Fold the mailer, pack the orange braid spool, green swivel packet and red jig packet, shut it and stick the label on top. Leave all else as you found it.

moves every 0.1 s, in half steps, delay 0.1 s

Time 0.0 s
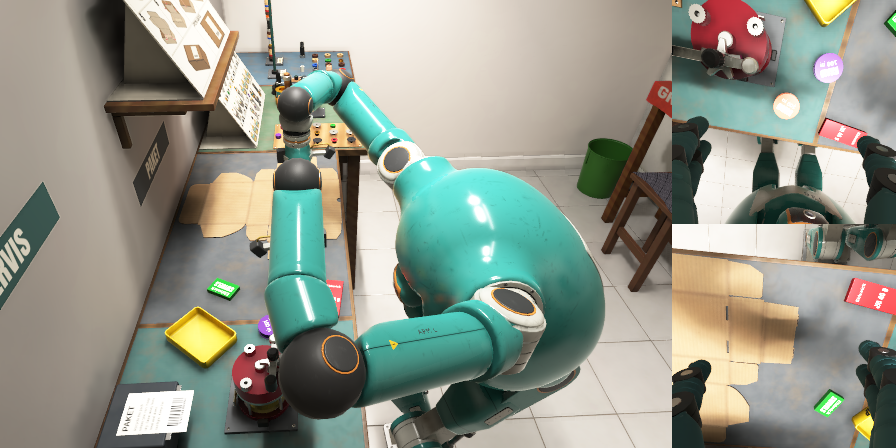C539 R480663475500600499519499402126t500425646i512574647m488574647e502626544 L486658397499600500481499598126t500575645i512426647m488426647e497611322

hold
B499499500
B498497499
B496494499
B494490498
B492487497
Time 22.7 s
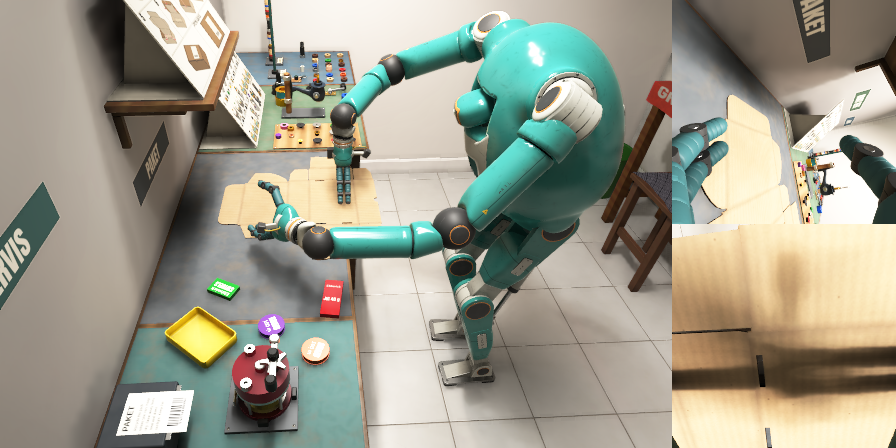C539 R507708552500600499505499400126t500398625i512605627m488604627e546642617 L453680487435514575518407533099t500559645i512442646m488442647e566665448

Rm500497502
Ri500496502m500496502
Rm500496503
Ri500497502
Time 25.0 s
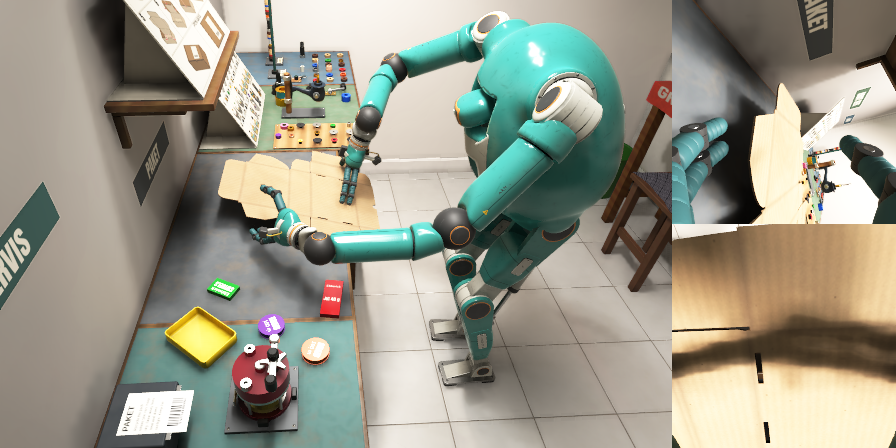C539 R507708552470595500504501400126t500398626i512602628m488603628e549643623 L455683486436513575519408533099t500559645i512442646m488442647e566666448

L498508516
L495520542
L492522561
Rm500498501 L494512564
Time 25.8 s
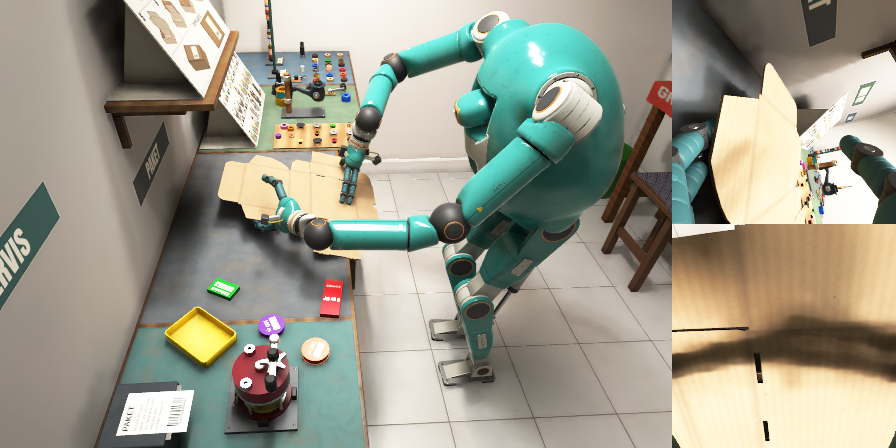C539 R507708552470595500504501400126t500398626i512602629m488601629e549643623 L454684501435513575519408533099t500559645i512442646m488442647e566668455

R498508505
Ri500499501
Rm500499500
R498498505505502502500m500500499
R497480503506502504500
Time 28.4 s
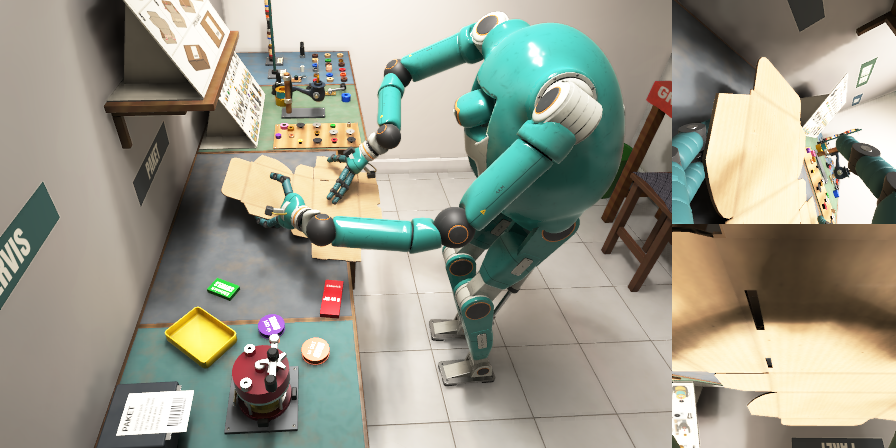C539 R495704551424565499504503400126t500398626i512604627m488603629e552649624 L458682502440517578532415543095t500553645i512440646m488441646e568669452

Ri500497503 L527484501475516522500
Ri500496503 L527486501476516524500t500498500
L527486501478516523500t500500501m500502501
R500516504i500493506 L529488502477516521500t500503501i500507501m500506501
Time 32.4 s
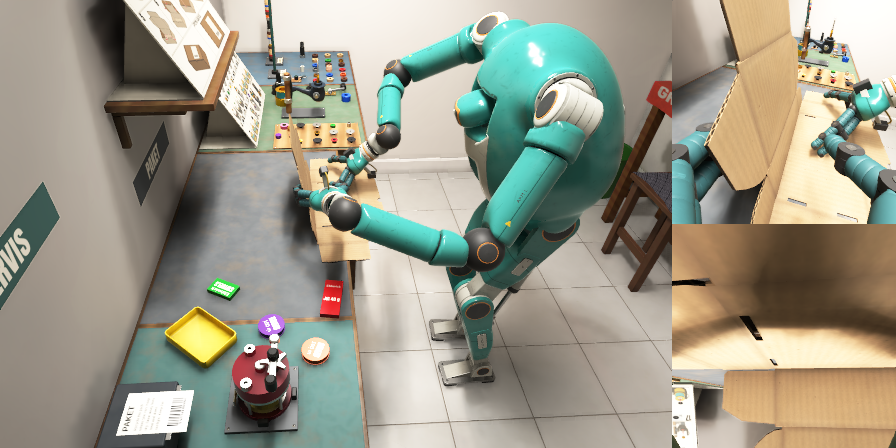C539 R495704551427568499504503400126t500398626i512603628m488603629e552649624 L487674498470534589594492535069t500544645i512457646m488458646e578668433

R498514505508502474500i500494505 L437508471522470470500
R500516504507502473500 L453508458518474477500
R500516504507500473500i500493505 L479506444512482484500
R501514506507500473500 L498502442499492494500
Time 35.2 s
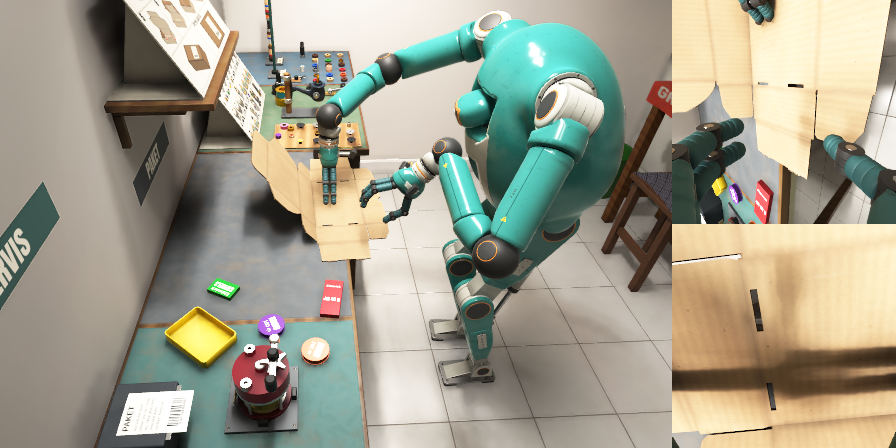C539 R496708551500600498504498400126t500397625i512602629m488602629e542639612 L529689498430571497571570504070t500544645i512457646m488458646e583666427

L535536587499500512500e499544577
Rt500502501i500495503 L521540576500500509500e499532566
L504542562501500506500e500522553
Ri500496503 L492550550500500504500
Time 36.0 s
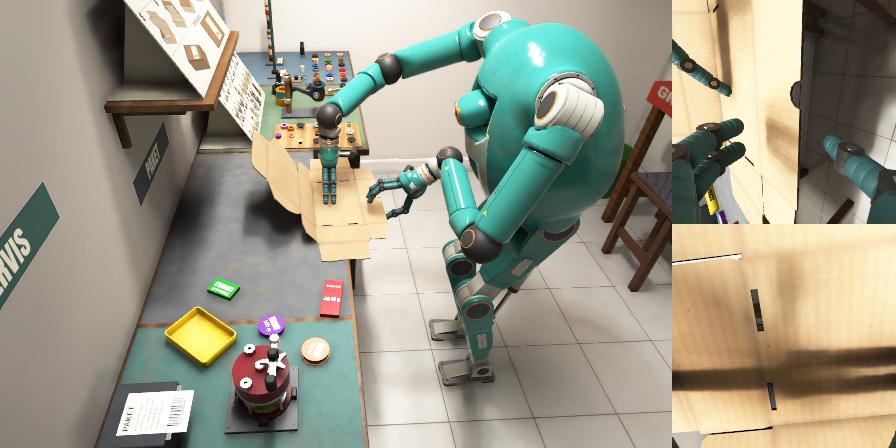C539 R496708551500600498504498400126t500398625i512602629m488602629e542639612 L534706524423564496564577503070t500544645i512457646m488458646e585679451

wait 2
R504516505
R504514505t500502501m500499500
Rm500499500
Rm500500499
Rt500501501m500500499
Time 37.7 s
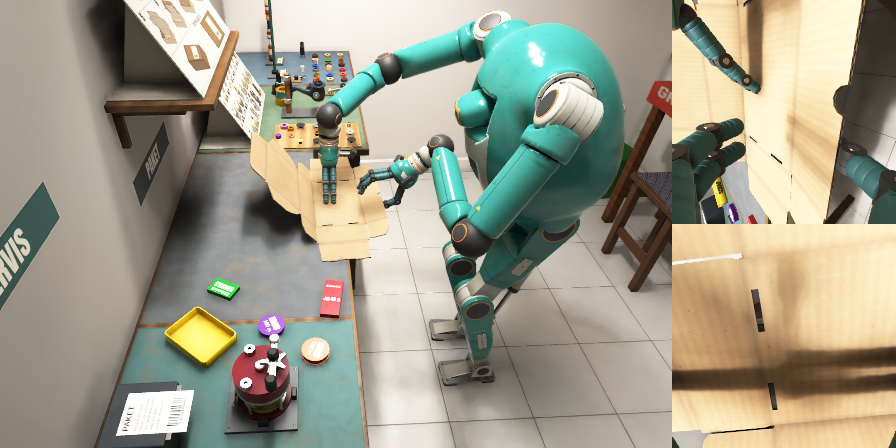C539 R496708551499600498504498400126t500398625i512603628m488603628e542639612 L527696523424564493564577507073t500547645i512457646m488458646e579677454

L456456495e465480505
Ri500493505 L446466496t500493500e463476501
Rm500498501 L438480495t500490500e471478498
L436492494t500489500e479482496
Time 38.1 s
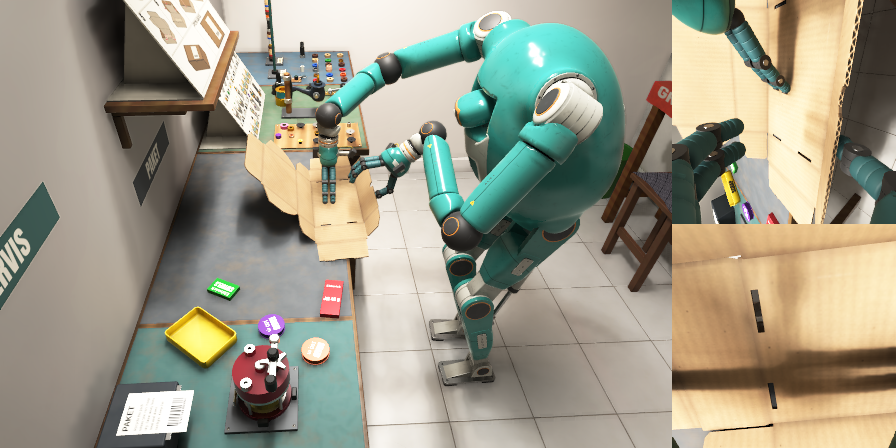C539 R496707551499600498503498400126t500398625i512603628m488602629e542639612 L519687522424565493564576506076t500551645i512457646m488458646e572673456

L437508491t500488500e484486494
L442518493t500486500e489490494
L460514494t500485500
Lt500487500
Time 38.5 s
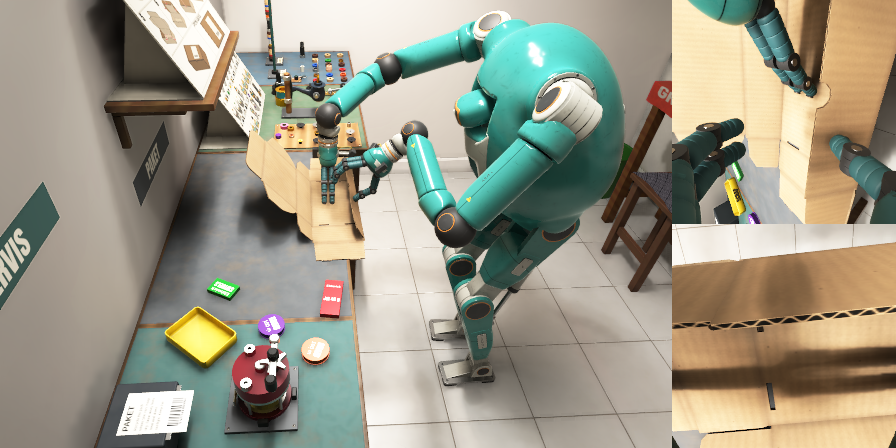C539 R495708551499600498502498400126t500398625i512601629m488601629e542639612 L507687521424565493565576506073t500548645i512457646m488458646e569670455

Ri500496503 Lt500492500
Rm500500499 Lt500496500
Rt500502502i500497503m500501499 L500502500t500500501i500499500m500498500
L514488502500502500500t500511501i500491500m500490500
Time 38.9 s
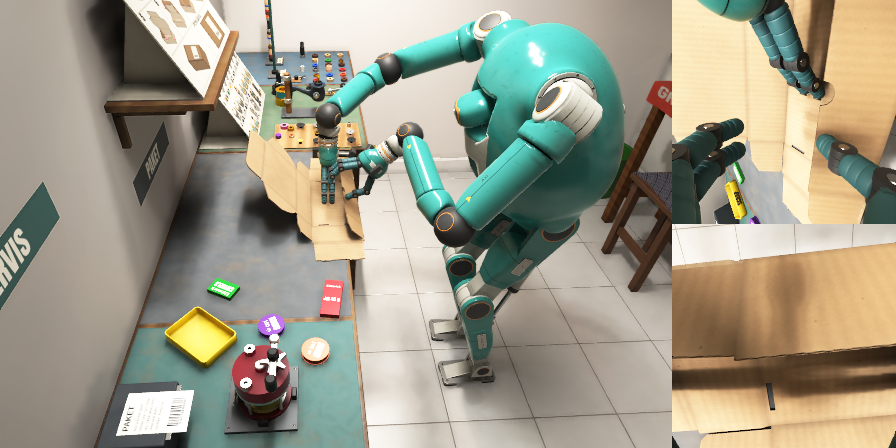C539 R495708551499600498502498400126t500398625i512601629m488601630e542639612 L506688521424565493564576506063t500538645i512457646m488458646e568670455

Ri500497503 L532474508500506500500t500522501i500482500m500482500
Ri500496503 L547484507t500535498i500478500m500477500
L558502502500502500500t500540493i500473498m500473498
R505514502m500501499 L556516488t500536486i500472492m500472492e527516481
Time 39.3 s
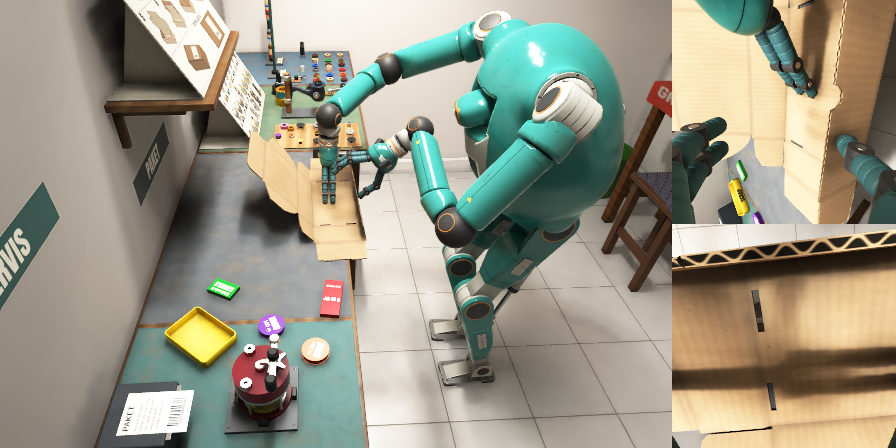C539 R496708551500600498503498400126t500398625i512602629m488602629e542639612 L515684522424564495564576505119t500570645i512434647m488434647e571672455

L548520470502500499500t500525486i500471486m500472486e529510461
L535522447508502494500t500521484i500473483m500473483
L525522428514506487500t500513490
L520518412519506483500
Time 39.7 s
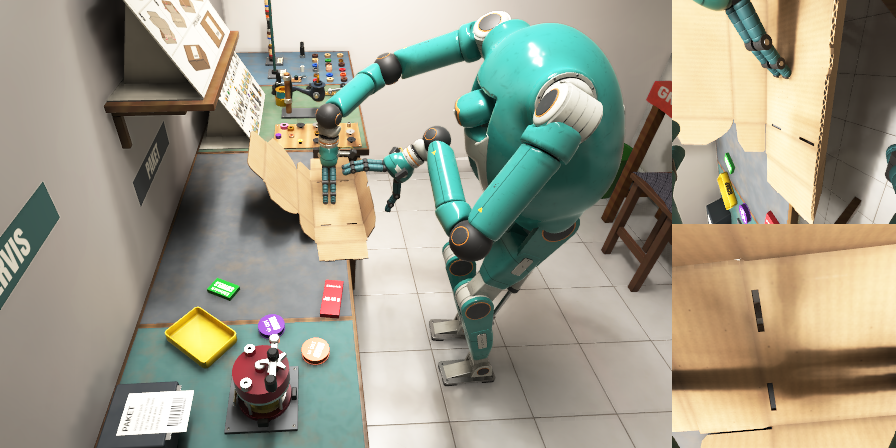C539 R496708551500600498503498400126t500398625i512602629m488602628e542639612 L523688514425567499566574507126t500594632i512404633m488405633e576673446

L520516403521506484500e572464376
L522514402521506484500t500502497i500497498m500497498e575446374
L519514410521508484500e574434386
L511514432521508484500e561434411
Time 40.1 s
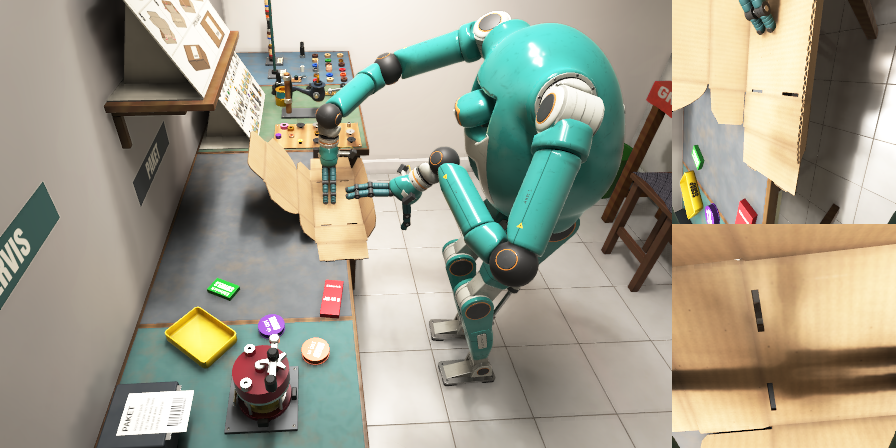C539 R496708551500600498503498400126t500398625i512602629m488602628e542639612 L527691493434574513576564514126t500602626i512399629m488399629e591666421

L505516452522508481500
L491516469528510479500
L474518477531512477500
Ri500497503 L455516478531514477500
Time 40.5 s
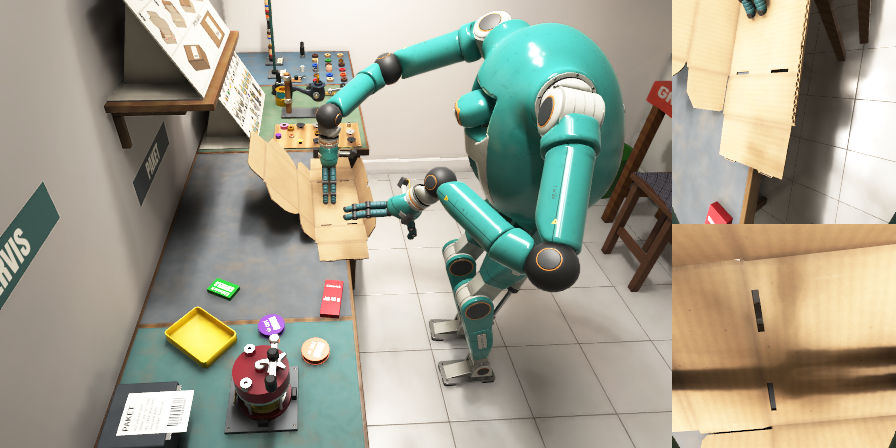C539 R496708551500600498504498400126t500398625i512602629m488602628e542639612 L527695484447579532585549518126t500602626i512398628m488398628e601653405

L444514477533514476500
L437516478532514475500
L435516477533512476500
L439516481533512476500
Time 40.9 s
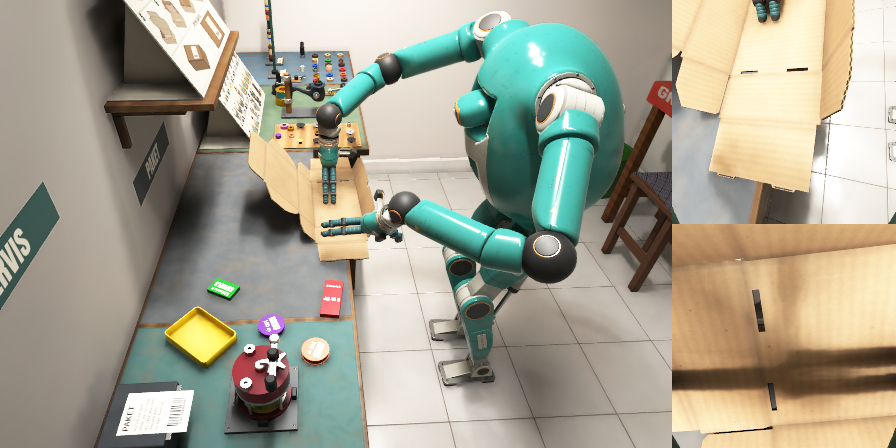C539 R496708551500600498504498400126t500398626i512603628m488603628e542639612 L515699480467577554594529517126t500602626i512398628m488398629e595643402

Ri500495503 L445518485531514477500
L456518494530514480500
L465518500529512481500
Ri500496503 L472518510525510482500
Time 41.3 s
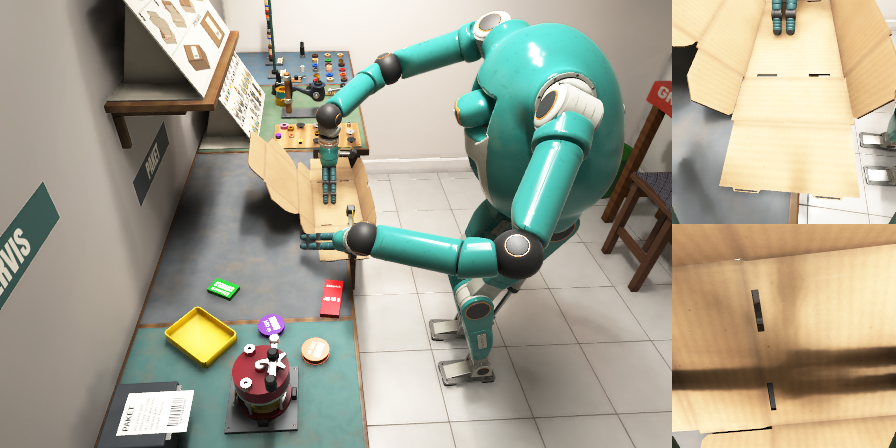C539 R496708551500600498504498400126t500398626i512602629m488602628e542639612 L505702478486566574599509512126t500602626i512398628m488398629e585649409

L477518517521508484500
L487512515513506490500
Ri500497503
hold
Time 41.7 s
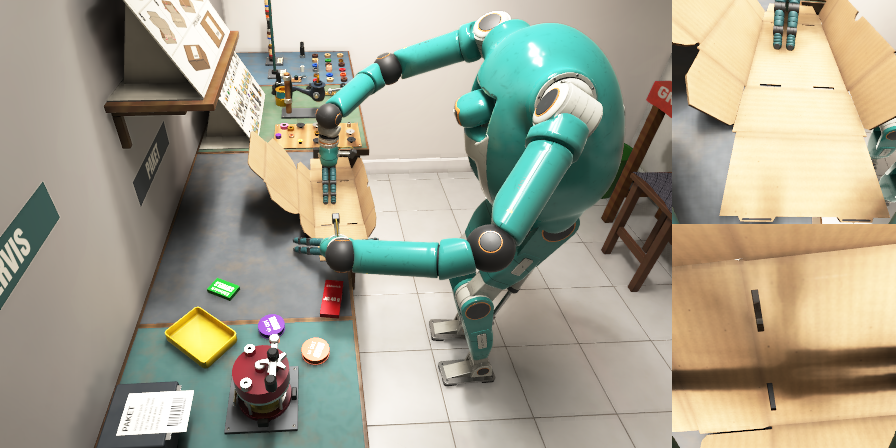C539 R496708551500600498504498400126t500398625i512602629m488602628e542639612 L502705481496557582600498506126t500602626i512398628m488398629e576654419

Ri500497503
Ri500496503
Rt500502501 L500502500
Rm500499500 L514502502500496500500
Ri500496503 L524502509
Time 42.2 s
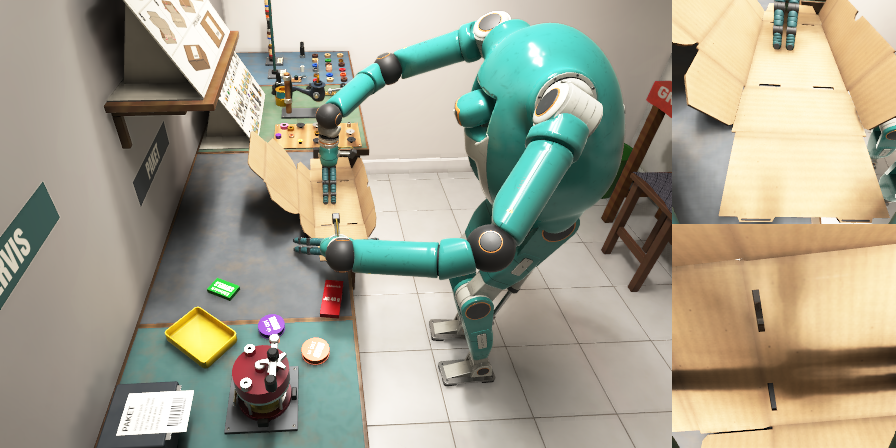C539 R496708551500600498504498400126t500398625i512603628m488603628e542639612 L502705481496557582600498507126t500602626i512398628m488398629e576654419

L515502537500496500500
Ri500496503 L497502561
L493502549
Rm500501499
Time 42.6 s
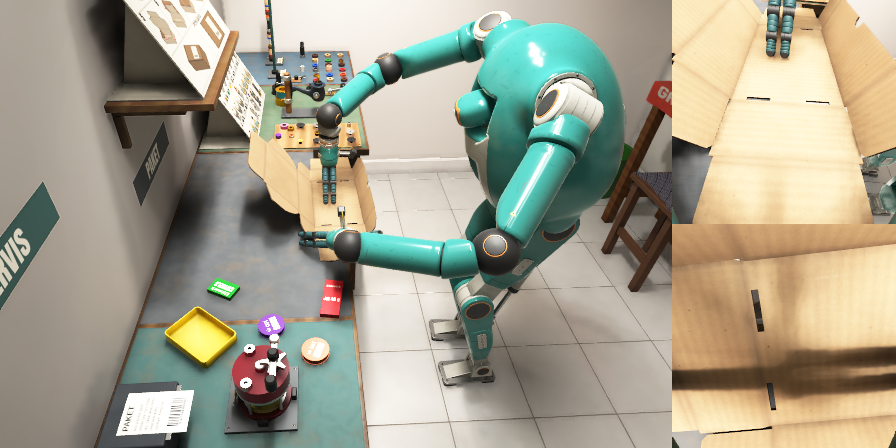C539 R496708551500600498504498400126t500398625i512602629m488602629e542639612 L505705490493557582600498510126t500602626i512397628m488398629e579656419

hold
hold
L499498507t500496504m500505503
Ri500497502 L500494509t500488510m500513508
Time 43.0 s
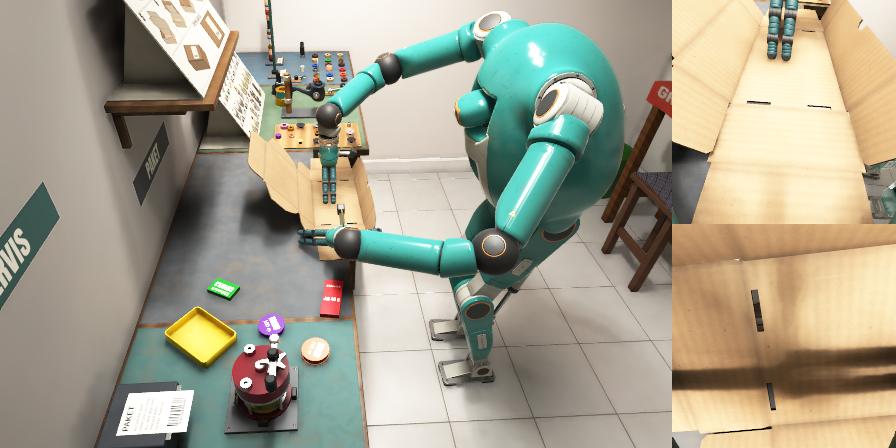C539 R496708551500600498503498400126t500398625i512602629m488602629e542639612 L504705490493557582599498510126t500602626i512396628m488398629e579656419

L500492509501504497500t500488510m500513508
Rm500501499 L501492506t500502498m500513508
L498492505500502500500m500511508
L500492504m500512508
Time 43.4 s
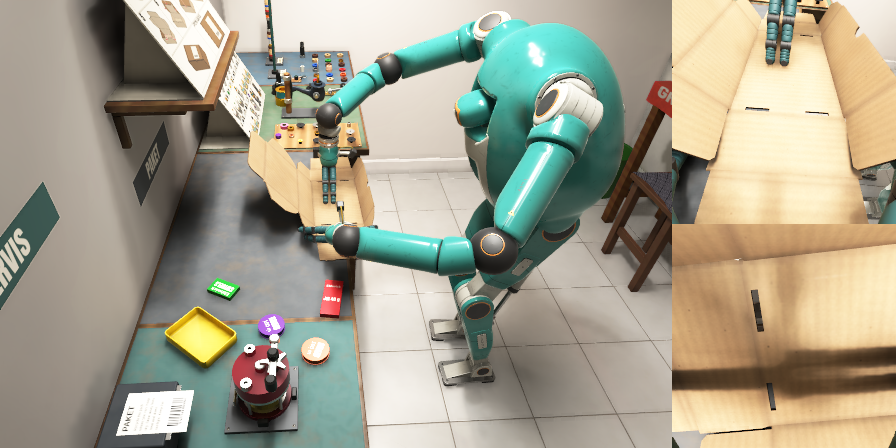C539 R496708551500600498504498400126t500398625i512602629m488602629e542639612 L505703492494557582600497509126t500595632i512397628m488412638e578656419

L499490503m500511507
Ri500498502 L498490501499500503500t500496503i500503503m500503501
L499492503t500488508i500508506m500507502
L499492503t500481512i500513510m500513504
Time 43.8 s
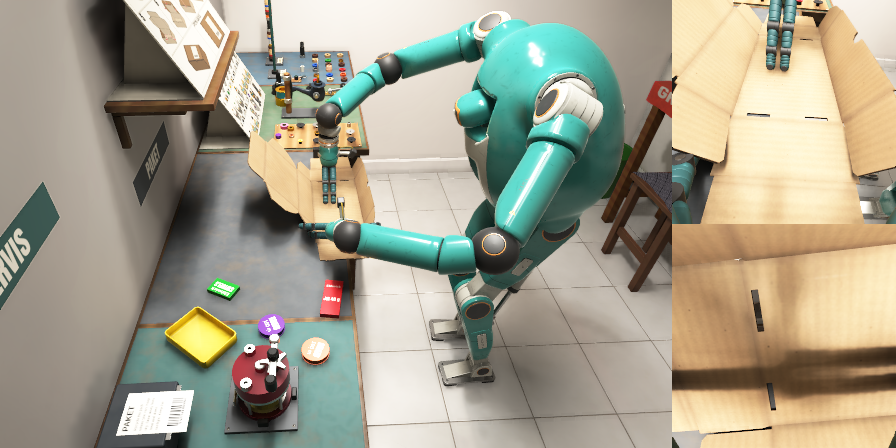C539 R496708552500600498504498400126t500398625i512603628m488602628e542639612 L505701492493557582600499510126t500598629i512398629m488421644e578655419

L499490503499502503500t500482511i500514510m500516505
L499490503500502504500t500482510i500517509m500519506
Rt500501501i500496503 L500492504t500486507i500517507m500515505
L500494504499500503500t500483507i500520507m500516504
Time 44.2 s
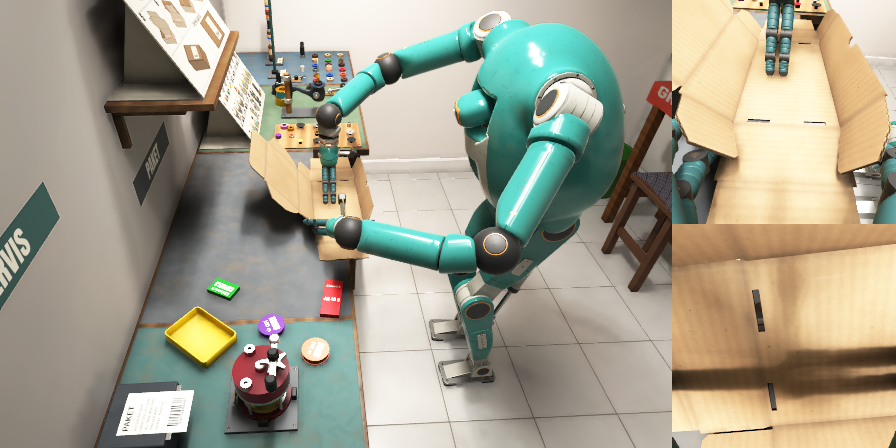C539 R496708552500600498504498400126t500398626i512603628m488603628e542639612 L505698492492557582600501509126t500579641i512414640m488437649e578654418

L498496505t500486506m500513502
L499496507499500503500t500489505i500510504m500510501
L498496510t500484505i500514506m500514498
L498498510502498504500t500480504i500521508m500514496
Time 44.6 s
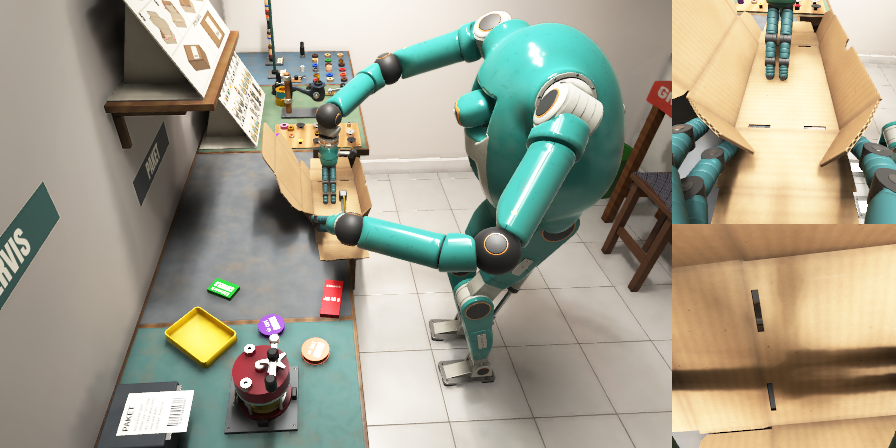C539 R496708551500600498504498400126t500398625i512602629m488603628e542639612 L505697493492557581600503508108t500565647i512429645m488451652e578654417

L499498512t500482502i500521507m500512496
L499500513499500503500t500485499i500515503m500506497
L496500526t500491497i500509499m500502498
L495500537t500497497i500505497m500486501
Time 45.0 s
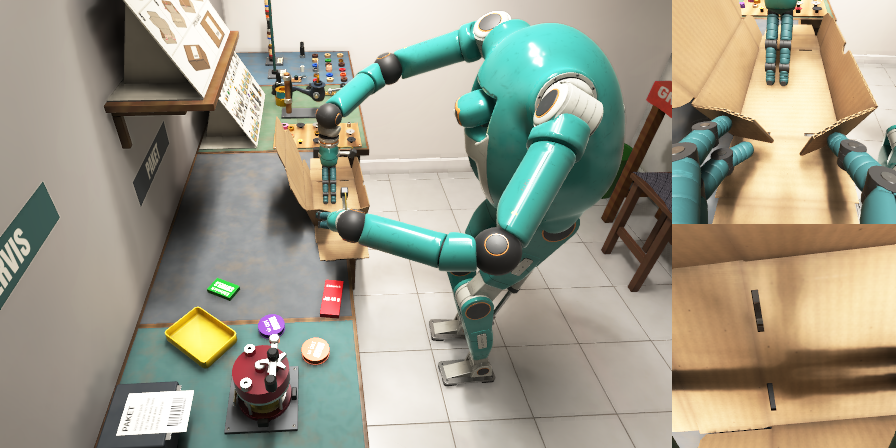C539 R496708551500600498504498400126t500398625i512602629m488602628e542639612 L504696496490557581599505509075t500547649i512446651m488465647e579654417

Rt500501502 L494500544t500504498i500501497m500482501e482500514
L494502544t500508499i500497498m500482500
L494502544t500509499i500495499m500488499
L494502544t500508499i500495499m500493499
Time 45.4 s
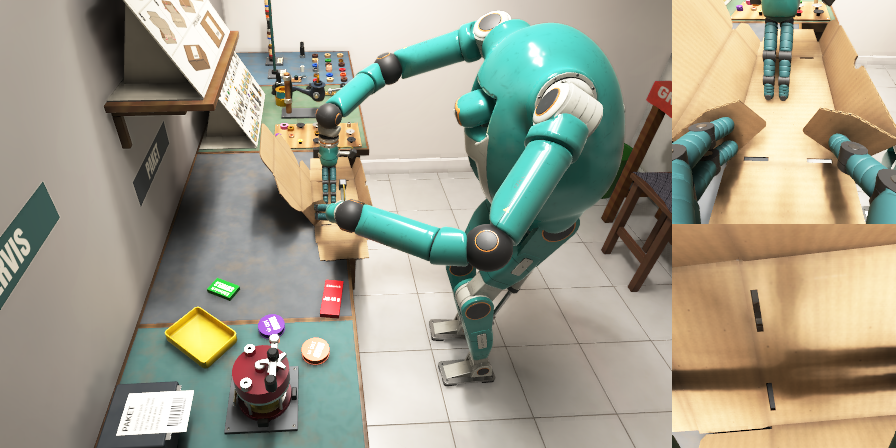C539 R496708551500600498504498400126t500397626i512602629m488602629e542639612 L504696505490557581599505509086t500551647i512447648m488448648e575655420

L494500544t500507499i500496499m500495499
Rt500502501 L494502540i500496499m500496499
L496502526t500504500
Ri500498502 Lt500503500i500498500
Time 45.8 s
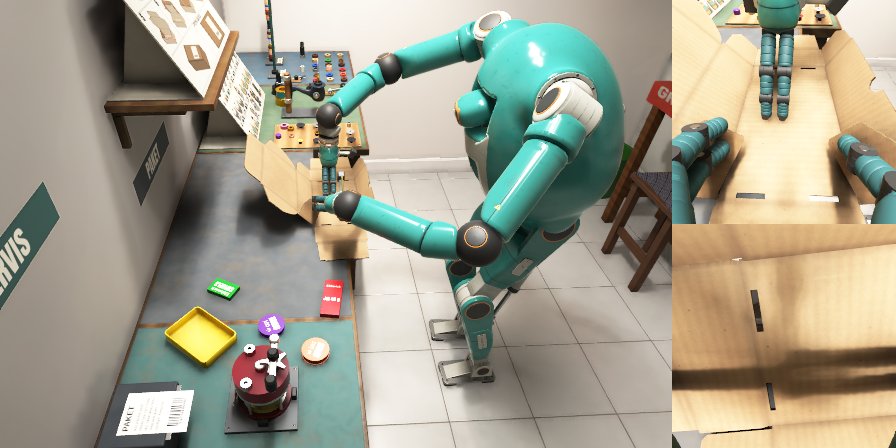C539 R496708551500600498504498400126t500398626i512602629m488602629e542639612 L503696514490557582599505509098t500558646i512442647m488443647e572656425

Li500498500m500498500
Lt500502500
hold
hold
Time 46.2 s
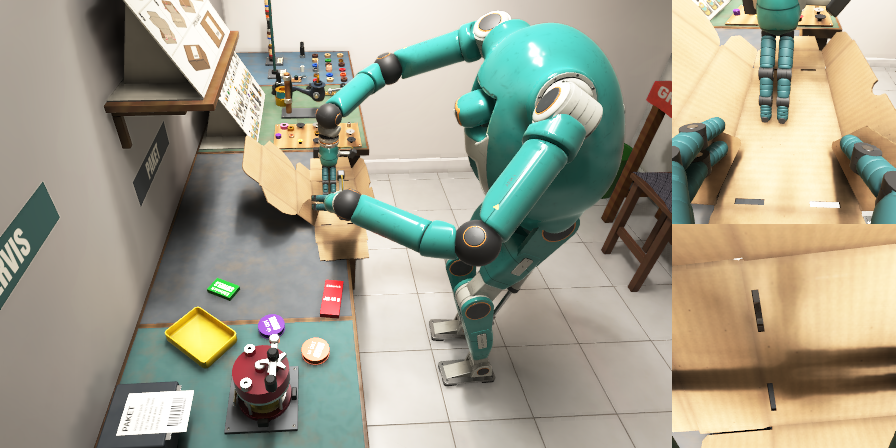C539 R496708552500600498504498400126t500398625i512603628m488603628e542639612 L503696514490557581599505509102t500560646i512440647m488441647e572656426

hold
Rt500502502 L501502478m500499500
Ri500496503m500499500 L504502455t500502500i500498500m500497500
L506500445t500504500i500496500m500496500
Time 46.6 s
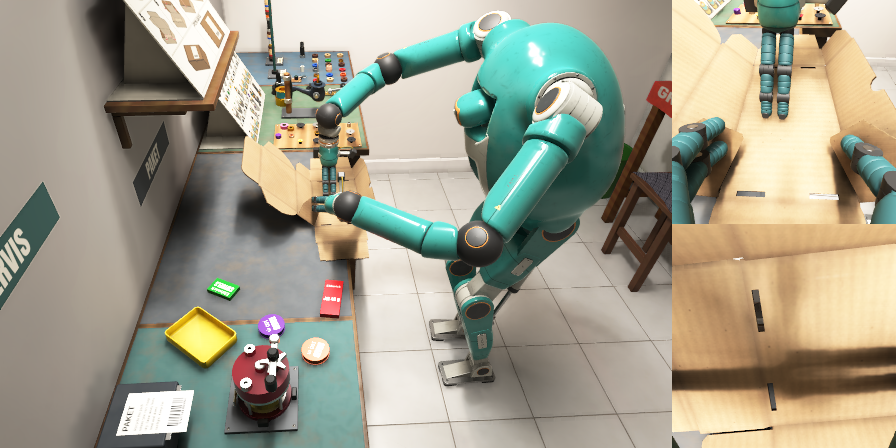C539 R496708552500600498504498400126t500398625i512603628m488603628e542639612 L503696511490557581599505509103t500560646i512440647m488441647e572656425

L505500447t500505500i500496500m500495500
Rm500501499 L503502448
L504502446t500503499
Rt500503502 L504500446t500501500
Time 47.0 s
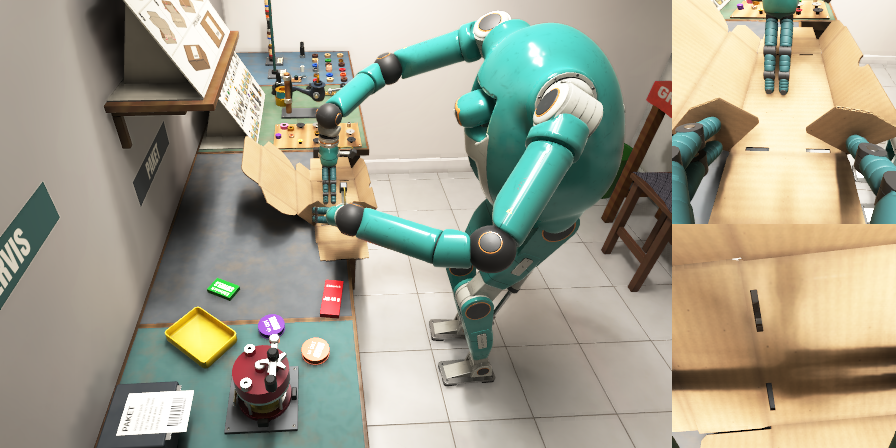C539 R496708551500600498504498400126t500397625i512602629m488602629e542639612 L504696499490557581599505509112t500565646i512436647m488436647e577655419

L504500450
Ri500498502 L501502469
Lt500499500
hold
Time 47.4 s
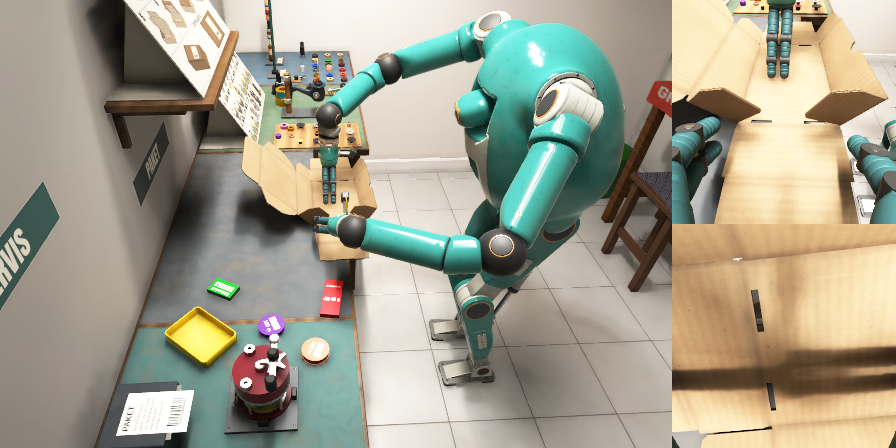C539 R496708551500600498504498400126t500398625i512603628m488602628e542639612 L505696491490557582599505509113t500566646i512436647m488436647e580654416

L498500501
L502500499496498502500t500496500i500503500m500503500
Ri500496503 L518494487485492511500t500489500i500511500m500511500e528474464
L539490478470486522500t500489500m500511500e549454439
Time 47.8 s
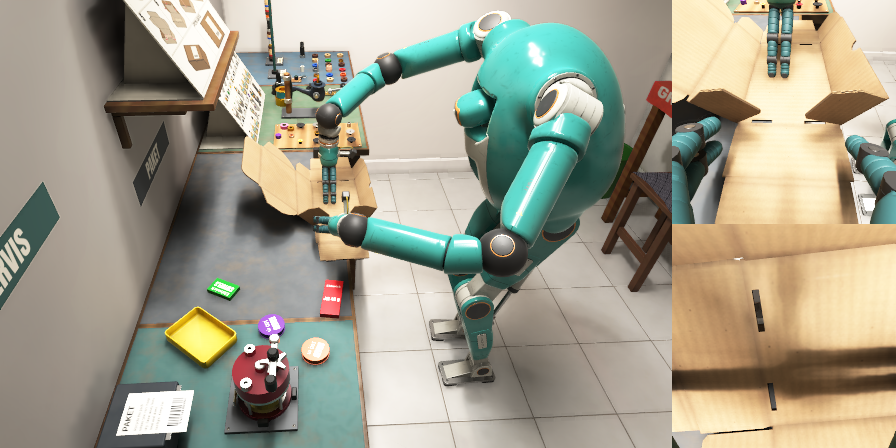C539 R496708551500600498504498400126t500398625i512603628m488603628e542639612 L505696490488559580599507510108t500563646i512438647m488437647e580653415

L548490476464484527500t500491500i500511500m500511500
L547492479464484527500t500495500i500511500m500511500
L542494481466484526500t500496500i500510500m500511500
L540500486466484526500t500495500i500504500m500504500e542492481
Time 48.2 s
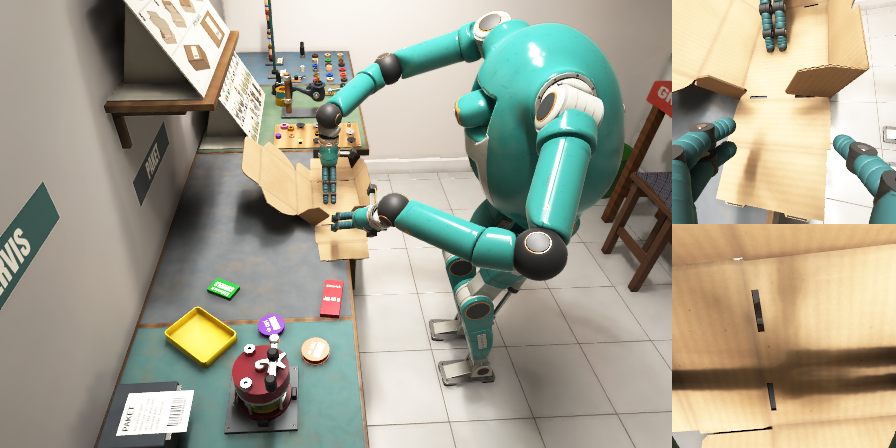C539 R496708551500600498504498400126t500398625i512602628m488603628e542639612 L514694484465572560594531517084t500553646i512452647m488451647e591643403

L535502491464482527500t500493500i500504500m500504500
Rt500502502 L529504491462482528500t500501500i500502500
L523512492463482530500t500494500i500509499m500509499
L521522493463482530500t500497500i500501500m500501500
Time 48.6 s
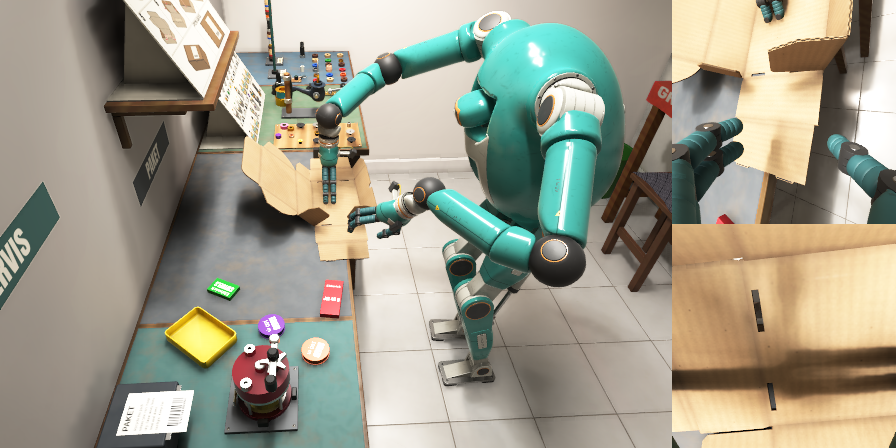C539 R496708551500600498504498400126t500398625i512602628m488602628e542639612 L521694481443575534582554518075t500549646i512456647m488456647e599645401

Rt500502502 L519530494463482530500t500496499
L518536496463482530500t500498499i500497500
L514542498463482530500
L513542499466482526500
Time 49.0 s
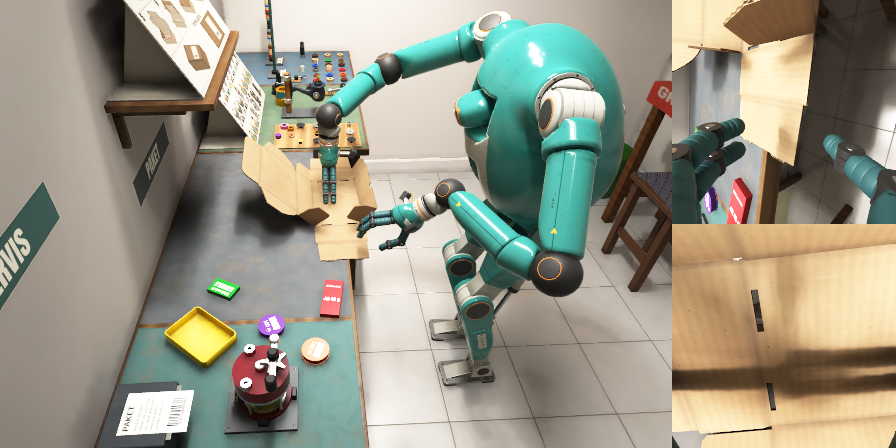C539 R496708551500600498504498400126t500398625i512602629m488602628e542639612 L526701480425566506566574511069t500544645i512457647m488457647e607661410

L507528501479488516500
L503510501492496506500
hold
L497500499
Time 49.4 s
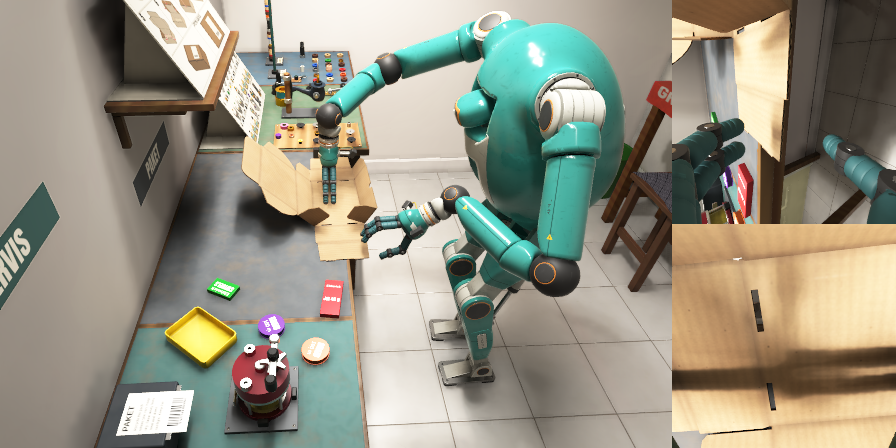C539 R496708551500600498504498400126t500398625i512602629m488602628e542639612 L527705480419558493557582506069t500544645i512457647m488457647e612671418

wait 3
Rt500503502 L497500499
hold
L498500501
hold
hold
L458498495e468494501
Rt500502502 L422496491e443492504
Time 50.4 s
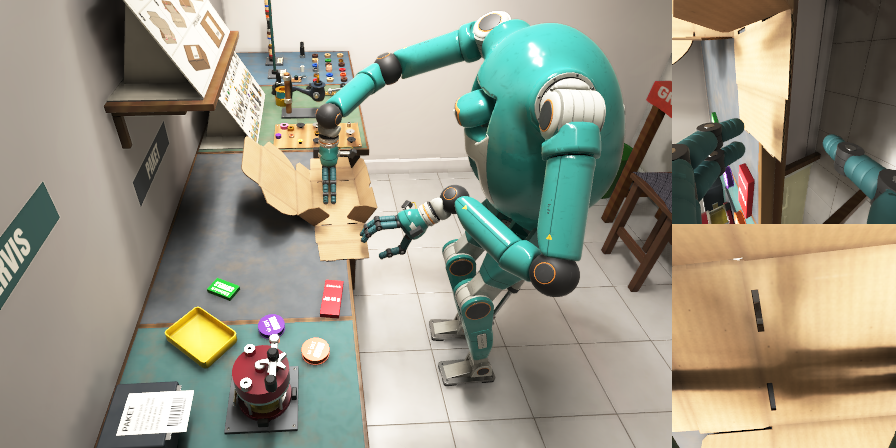C539 R496708551500600498504498400126t500398625i512602629m488602628e542639612 L527705479419558493557582506069t500544645i512457647m488457647e612671418

L427490493e447492504
L456488495500500500500e466494502
L479474496e479492498
L491462500e485490496
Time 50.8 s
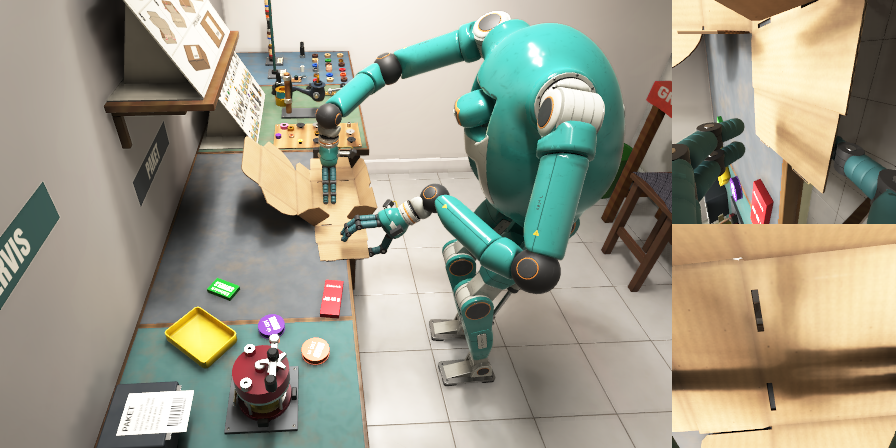C539 R496708551500600498504498400126t500398625i512602629m488602628e542639612 L513703478419558493557582506069t500544645i512457647m488457647e602669419

Ri500498502 L495446504e480488496
L495436509e473490499
L496426521e459496512
Ri500497503 L497422538t500499501e447502528
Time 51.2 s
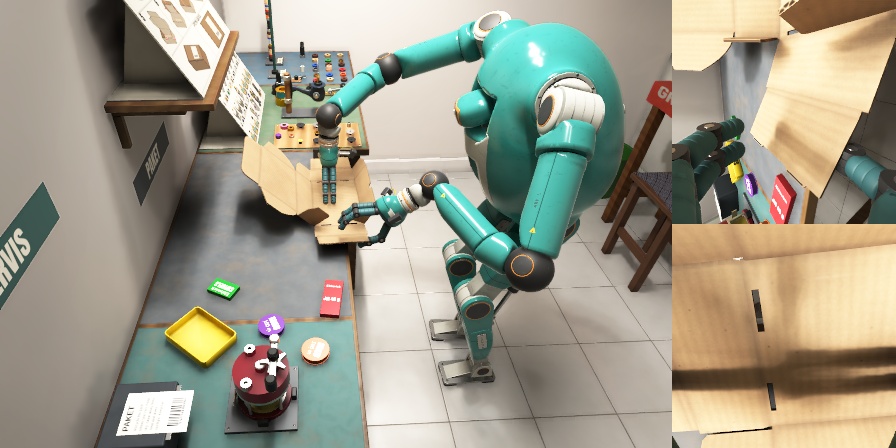C539 R496708551500600498504498400126t500398625i512603628m488603628e542639612 L512692479418557493557582506070t500545645i512457647m488457647e598667419

L495428557e436508548
Ri500496503 L492440569e431512566
L489458579t500498500e430516579
L489472584e437514585
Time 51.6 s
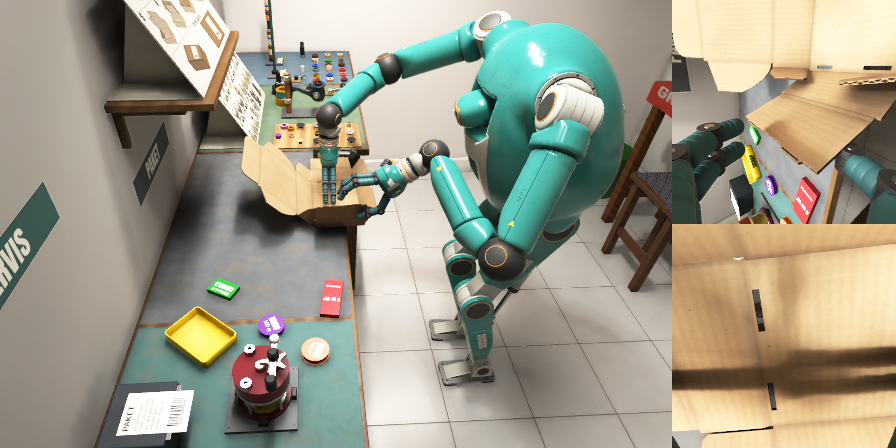C539 R496708551499600498504498400126t500398626i512603628m488603628e542639612 L512677490418557493557582506071t500545646i512457647m488457647e585668428

L489490584t500498500e450512584
L489502579t500498500e463510574
L493506549500500500500
L497502519
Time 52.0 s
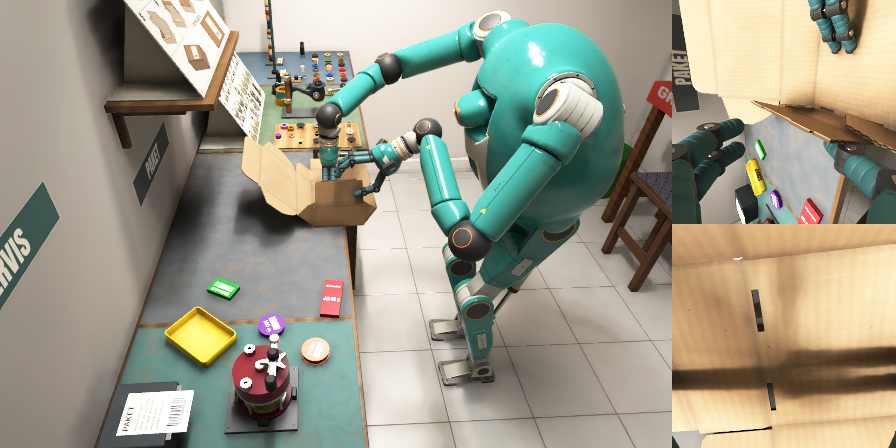C539 R496708551500600498504498400126t500398625i512602628m488603628e542639612 L510673508419558493557582505070t500544646i512457647m488457647e574671445

hold
hold
hold
L502502464
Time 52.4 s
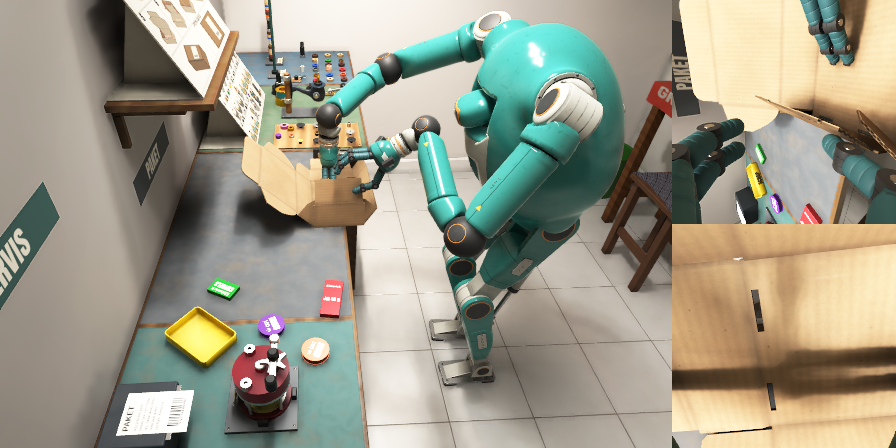C539 R496708551500600498504498400126t500398625i512602628m488602628e542639612 L510674510418557493557582505068t500543646i512457647m488457647e573671448

L504504430t500501499
L507506418
L511510423e544484423
L512526429
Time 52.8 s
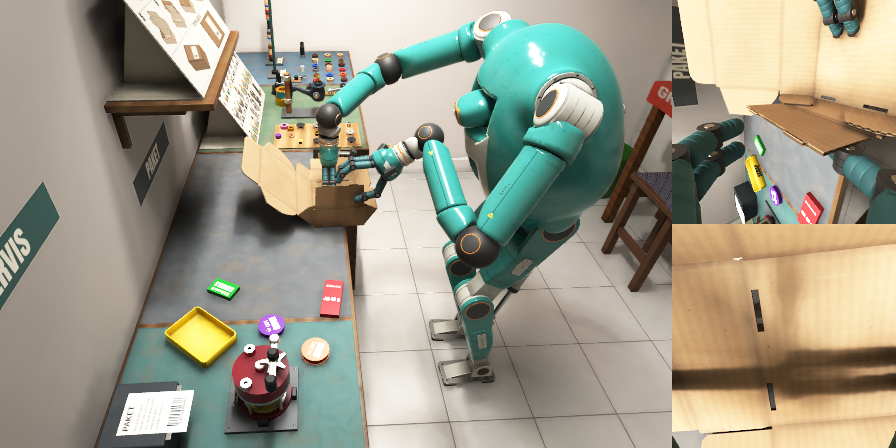C539 R496708551500600498504498400126t500398625i512602628m488602628e542639612 L511674499419558493557582506069t500543645i512457647m488457647e579670437

L518542437t500501500
Ri500496503m500500501 L542540461
R506506504 L559524491
R512474512503502497500m500499501 L541498528496508495500e500506509
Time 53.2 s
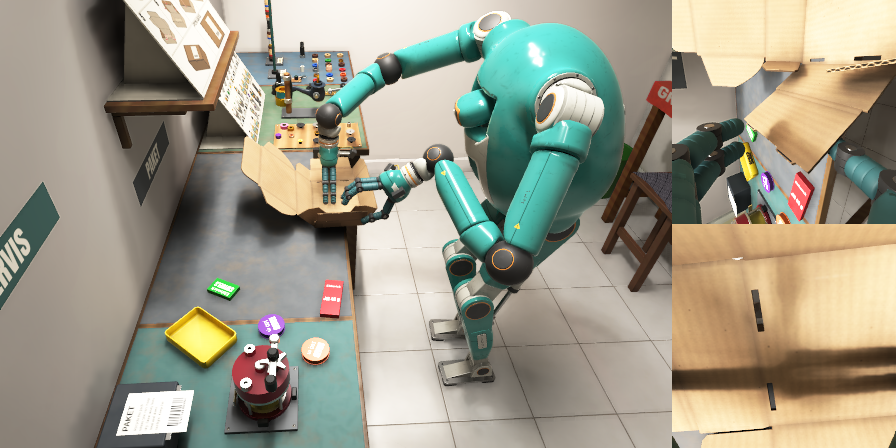C539 R496708551500600498504498400126t500398625i512602628m488603628e542639612 L516681486418557493557582505070t500544645i512457647m488457647e592669423

R517440523500506496500 L508472558491516491500e444500536
R511432530494514492500t500499500i500500501 L487458578490522487500e414496558
R510454537492522486500t500498499i500503498 L482462582489524485500e412494568
R506472543487528482500 L481478565486528482500e427484548
